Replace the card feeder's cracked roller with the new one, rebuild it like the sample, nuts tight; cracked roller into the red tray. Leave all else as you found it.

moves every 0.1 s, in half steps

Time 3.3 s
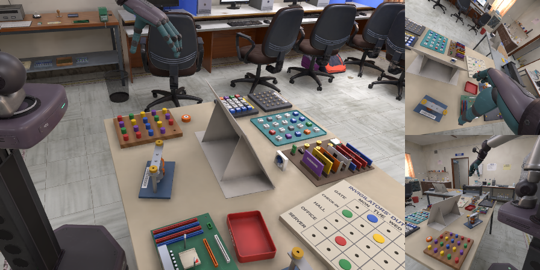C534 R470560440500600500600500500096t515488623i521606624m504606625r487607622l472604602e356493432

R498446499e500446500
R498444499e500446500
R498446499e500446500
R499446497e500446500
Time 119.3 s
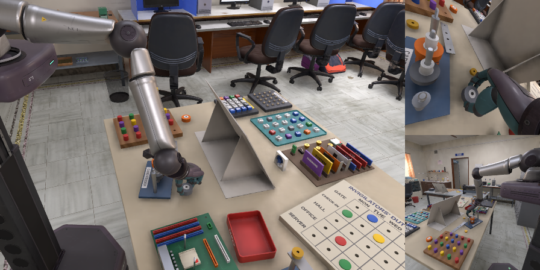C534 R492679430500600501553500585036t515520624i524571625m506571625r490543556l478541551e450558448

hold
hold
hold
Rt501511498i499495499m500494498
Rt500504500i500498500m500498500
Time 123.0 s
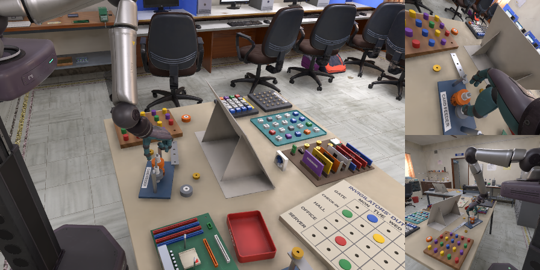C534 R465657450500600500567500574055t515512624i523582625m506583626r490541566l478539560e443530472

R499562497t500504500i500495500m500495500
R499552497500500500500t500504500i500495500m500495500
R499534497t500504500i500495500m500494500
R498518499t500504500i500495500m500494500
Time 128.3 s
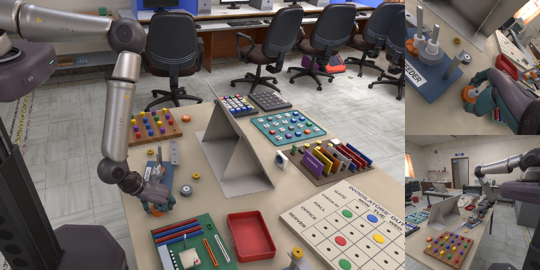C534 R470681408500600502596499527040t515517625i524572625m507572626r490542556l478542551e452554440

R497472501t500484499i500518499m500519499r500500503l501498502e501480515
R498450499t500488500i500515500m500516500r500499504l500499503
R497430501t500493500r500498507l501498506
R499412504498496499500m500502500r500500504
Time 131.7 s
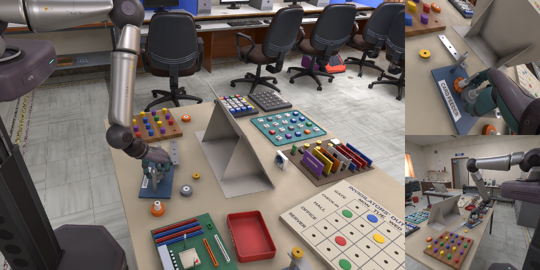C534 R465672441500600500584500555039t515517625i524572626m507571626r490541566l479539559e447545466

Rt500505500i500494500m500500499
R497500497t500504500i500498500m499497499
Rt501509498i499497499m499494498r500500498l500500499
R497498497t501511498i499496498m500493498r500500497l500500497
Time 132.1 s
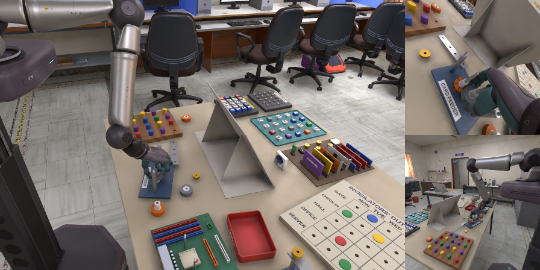C534 R465672441500600500584500555037t515519625i524571626m506571626r490541565l479539559e447545466

R497492497i499495498
R499480497r500500497l501500497
R499462497i499494499m500493498r500500497
R499446497t500511498m499492498l501501498
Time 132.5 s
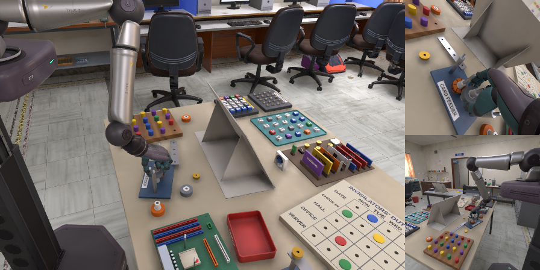C534 R465668441500600500584500555036t515519624i524571625m507571626r490540561l479539555e447542466

R496436499t500509498i500495499m499493498r500500497l500500498
R496432499l500500498
R496432499r500501497l500500498e489438513
R497434497t500509499i499495499r500501497l500501498e488444510
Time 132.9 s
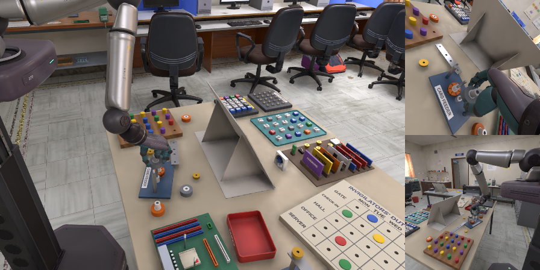C534 R465657441500600500584500555036t515519624i524570625m506570626r490541558l479540553e446532467

R497448497
R497462497
R497478497t500510498r500501499l500501499
hold
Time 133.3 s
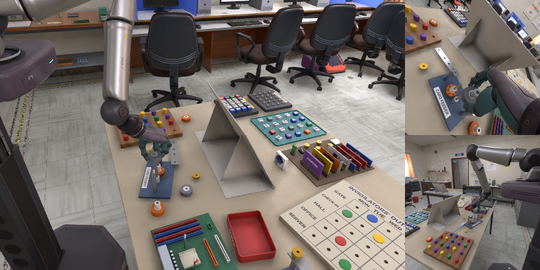C534 R465651440500600500584500555036t515518624i524570625m506570626r490542557l478541551e444525468

R500496500
Rm501494498r499501499
hold
hold
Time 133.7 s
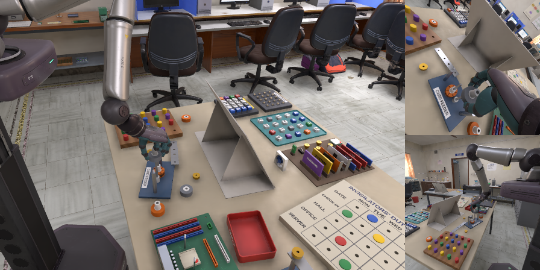C534 R465651441500600500584500555036t515518624i524570625m507570625r490543556l478542551e444525468

R508490507500496500500
R523482517500490500500
R546482537501482498500
R566488553501476498500
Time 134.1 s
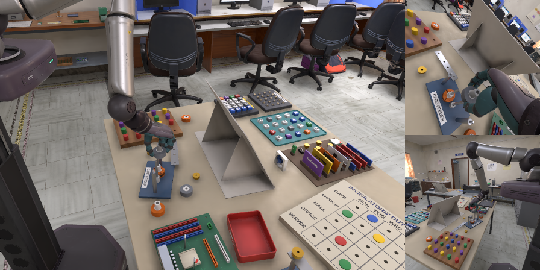C534 R470649445500600500580500560036t515518624i524570625m507570625r489543556l478542551e443523469

R585496570501472498500e490498520
R594506578500472500500e492510521
R592530578500472500500
R583556568501472498500
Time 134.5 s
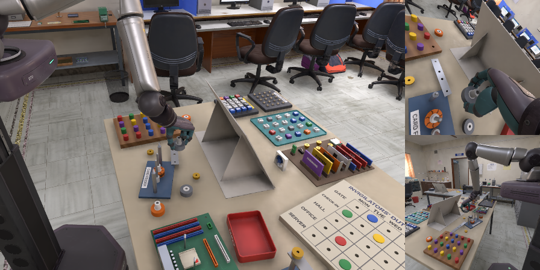C534 R486651458500600500569500573036t515518624i524570625m507570625r489543556l478542551e442524472

R564586552501472498500t500512498i499495499
R546606537501472498500t500514498i499494499m499493498
R526612521501476498500t500515498
R511606511501482498500m499492498e510610478
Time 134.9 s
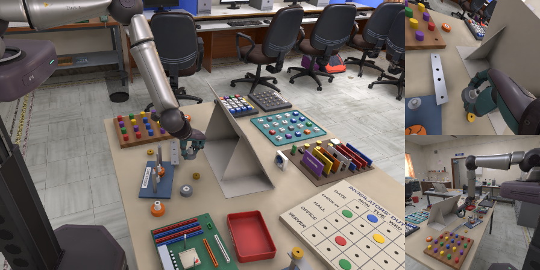C534 R494669464500600500556500583036t514519624i524570625m506570626r489543556l478542551e445541469

R502584501e501584485
R498562499m500492497
R499538497
R498522499501500498500t500512498i499495499m500493498
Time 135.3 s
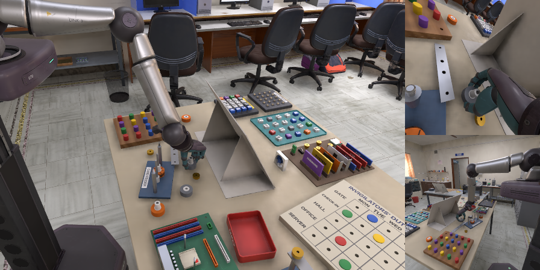C534 R494680465501600500554499584036t514519624i524570625m506570625r489543556l478542551e446553467

R499510497t500509498i500496499m500494498
hold
hold
R498498499
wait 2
Rt500505500i500498500m500497500
R499496497t500501500i500501500m500500501
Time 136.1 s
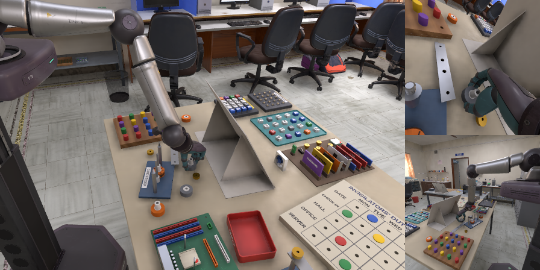C534 R494681465501600500554499584037t514518624i524569625m506570626r489543556l478542551e446554467

Rt500498500i500502500m500502500
R499494497t500496500i500504500m500504499
R498486499t500494500i500508500m500509499r500499502l500499501
R496472499t501496500r501497503l501497503
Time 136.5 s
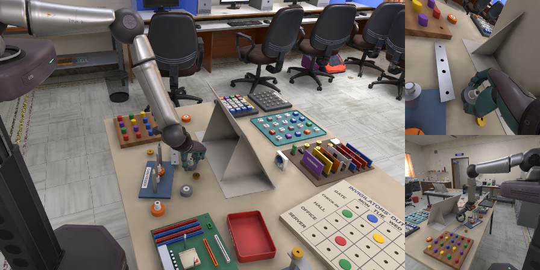C534 R494680465501600500554499584045t514514624i524574625m506575625r490542556l478541551e446554467

R496450499t501500500m500505500r500498506l501498505
R499428497m500501500r500499504l501499503
R495412496t500502500r500500503l500500502
R491402495500502500500r500500502l500500502
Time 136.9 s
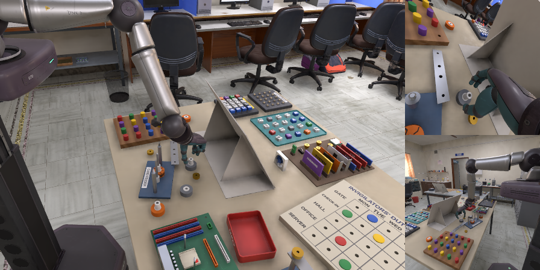C534 R494670464502600500554499584050t515514624i524579625m506580625r490540562l478539555e446544469

R480400490499506502500r500500502
R470404484499510502500r500500502e481412521
R452416475499510502500r500500502l501500502e480422518
R437432468500510500500r500500502
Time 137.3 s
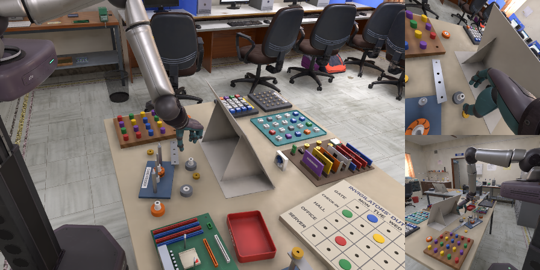C534 R490653462501600500558499582050t515514624i524579625m506580625r490540564l478539558e443529472

R423454460502510501500r500500502
R414476455499510502500l500500501
R409492453499510502500
R411502453499510502500e502500494
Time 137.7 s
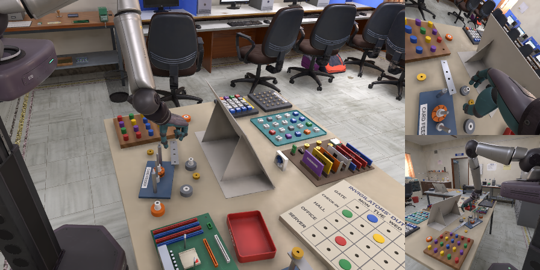C534 R476648455501600500562500578050t515514624i524579625m506580625r490540566l479539559e441521472

R423520460501510503500e508520495
R441534469499508502500
R467536481500506500500
R485526490
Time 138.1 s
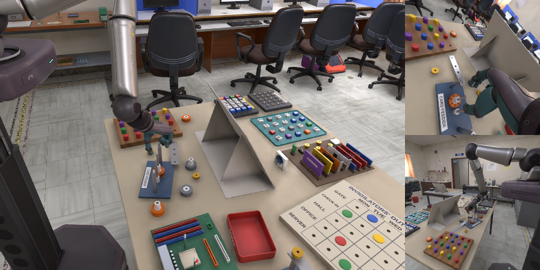C534 R466652450500600500566500575050t515514624i524579625m506580625r490540566l478539559e443526471

hold
R497504497
hold
hold
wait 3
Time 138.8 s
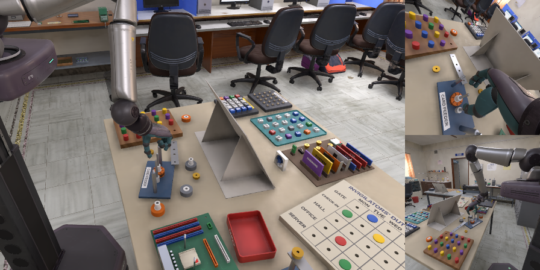C534 R465654450500600500567500574050t515514624i524579625m506580625r490540566l478539559e443527471

R498516499t500505500i499495500m500495500
R498534499
R497554497t500505500i500495500m500495500
R499560497t500504500i500495500m500495500
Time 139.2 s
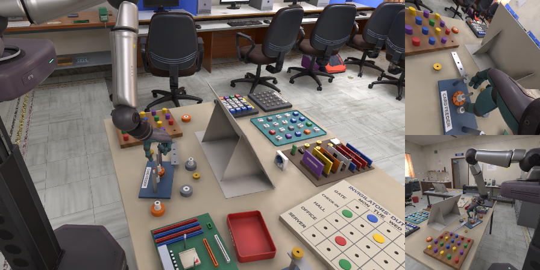C534 R465660450500600500567500575039t515519624i524573625m506574625r490540566l478539559e444531470

R497566497t500504500i500495500m500495500
R497564497t500504500i500495500m500495500e507560494
R497550497500500500500t500504500i500495500m500495500e505548493
R498534499t500504500i500495500m500495500
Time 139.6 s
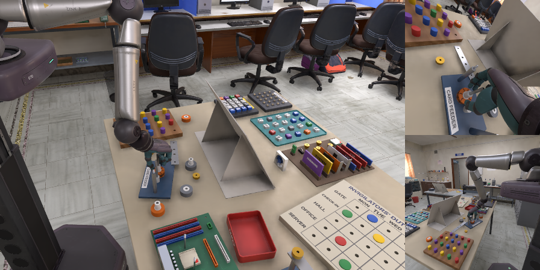C534 R465670449500600500567500575028t515524624i524567625m506568625r490540566l478539559e446541469

Rt500504500i500495500m500495500
Rt500504500i500495500m500495500
Rt500504500i500495500m500495500
Rt500505500i500495500m500495500
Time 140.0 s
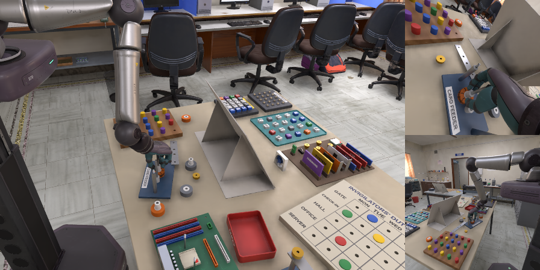C534 R465672449500600500567500575018t515528624i524561625m506561625r490540566l478539559e446543468

Rt500505500i500495500m500495500
Rt500505500i500495500m500495500
Rt500502500i500499500m500497500
Rt500505499i499497499m500498499
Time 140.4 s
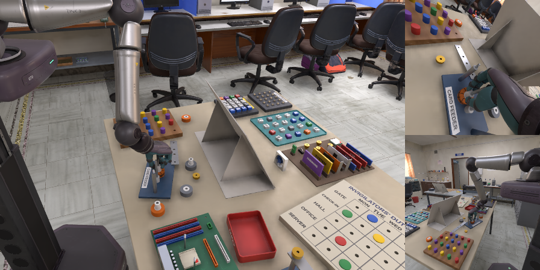C534 R465671450500600500567500575012t515531625i524558626m506558626r490540566l478539559e446543468

Rt501511497i499495498m500496497r500500497l501501498
Rt501515495i499493497m500494496
Rr500500497l501500497
Rt501514495i498492497m499492497r500500497l500500498
